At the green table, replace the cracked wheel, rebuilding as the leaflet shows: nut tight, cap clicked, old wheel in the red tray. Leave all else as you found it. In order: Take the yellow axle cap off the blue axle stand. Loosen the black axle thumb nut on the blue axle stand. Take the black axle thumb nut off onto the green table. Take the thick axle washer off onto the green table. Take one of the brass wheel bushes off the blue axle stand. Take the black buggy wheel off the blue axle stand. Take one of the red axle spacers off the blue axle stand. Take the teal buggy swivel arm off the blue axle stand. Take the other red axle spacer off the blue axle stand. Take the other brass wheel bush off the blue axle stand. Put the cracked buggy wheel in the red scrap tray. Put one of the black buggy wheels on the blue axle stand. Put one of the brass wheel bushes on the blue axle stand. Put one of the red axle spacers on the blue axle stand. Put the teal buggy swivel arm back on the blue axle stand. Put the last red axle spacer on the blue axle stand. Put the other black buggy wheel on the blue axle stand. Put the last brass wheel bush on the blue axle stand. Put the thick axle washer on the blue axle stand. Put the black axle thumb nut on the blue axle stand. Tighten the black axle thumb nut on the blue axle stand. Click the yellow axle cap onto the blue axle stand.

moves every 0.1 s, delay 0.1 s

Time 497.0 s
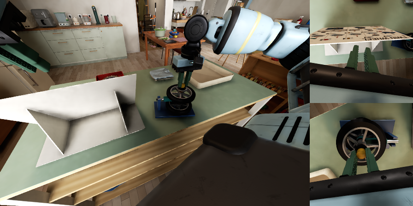C544 R533571350500600500404500472021e604522321 L441525300493585553599500512015e397502215

hold
hold
R500499501
R500500501500500500517
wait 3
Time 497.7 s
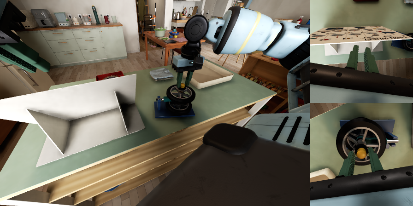C544 R533571351499600500404499472038e603522321 L441525300493585553599500512015e397502215

R500498500
R500490500
R502480499e499498500
R509470498
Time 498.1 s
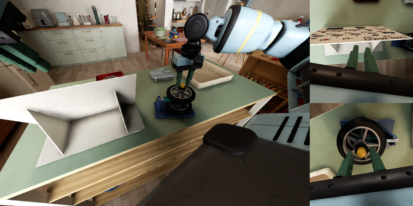C544 R533569351499600500404499472038e603521320 L441525300493585553599500512015e397502215

R519464497500500500532
R528463495
R535466494
R537469494500500499500
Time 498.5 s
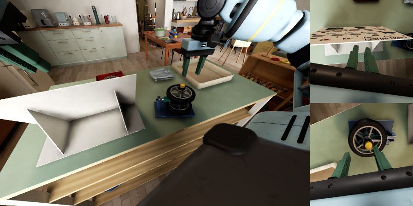C544 R540554349499600501404499472060e607521318 L441526301493585553599500512015e397502215

R535473494
R528480496e512499489
R519488497e509493489
R509494499e505494493
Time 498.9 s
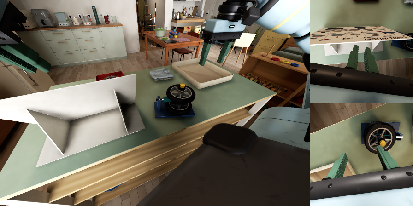C544 R555543347499600500404500472070e614523313 L441525301493585553599500512015e397502215

R503498500
hold
hold
hold
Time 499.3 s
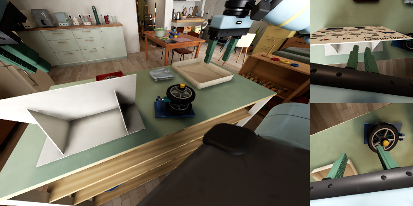C544 R557541347500600500404500472070e615521311 L441526301493585553599500512015e397502215

hold
hold
hold
hold
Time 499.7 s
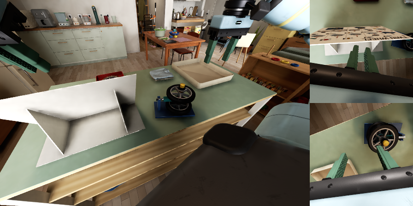C544 R557541347500600500404500472070e615521311 L441526301493585553599500512015e397502215

hold
hold
hold
hold
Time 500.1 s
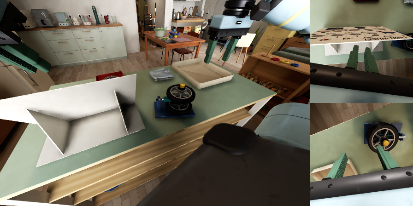C544 R557541347500600500404500472070e615521311 L441526301493585553599500512015e397502215

done
